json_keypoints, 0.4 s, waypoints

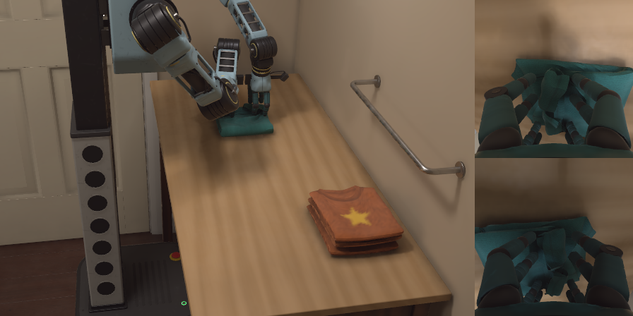R 314 156 829, 1 18 -98, 4 98 18, 51, tips 18 -34 131, 19 34 131, -19 33 131, -19 -34 131. L 422 152 828, 1 18 -98, -3 -98 -18, 52, tips 19 34 131, 19 -34 131, -19 -34 131, -19 34 131. Base. Camera -23 -1632 1732, 18 84 -52, 98 -19 3
{"right": {"points": [312.9, 134.3, 946.8, 312.5, 120.9, 822.3, 315.0, 191.0, 835.2], "thumb": [18.2, -33.8, 131.4], "index": [18.6, 33.7, 131.1], "middle": [-18.6, 33.5, 131.3], "ring": [-18.6, -33.8, 131.4]}, "left": {"points": [421.5, 130.9, 946.5, 421.0, 117.0, 822.0, 423.5, 187.8, 834.9], "thumb": [18.5, 34.2, 131.3], "index": [18.6, -34.0, 130.9], "middle": [-18.6, -34.3, 131.0], "ring": [-18.6, 33.9, 130.8]}, "base": [0.0, 0.0, 0.000]}

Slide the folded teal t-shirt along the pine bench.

{"right": {"points": [311.6, 183.9, 928.7, 313.6, 230.5, 812.4, 316.0, 286.7, 857.1], "thumb": [18.2, -34.0, 131.4], "index": [18.6, 34.5, 131.4], "middle": [-18.6, 33.9, 131.4], "ring": [-18.6, -34.2, 131.4]}, "left": {"points": [418.1, 181.6, 928.1, 419.8, 228.0, 811.7, 421.8, 284.3, 856.4], "thumb": [18.5, 34.1, 131.3], "index": [18.6, -33.6, 130.9], "middle": [-18.6, -34.2, 131.1], "ring": [-18.6, 33.9, 130.9]}, "base": [-0.1, 0.0, 0.000]}
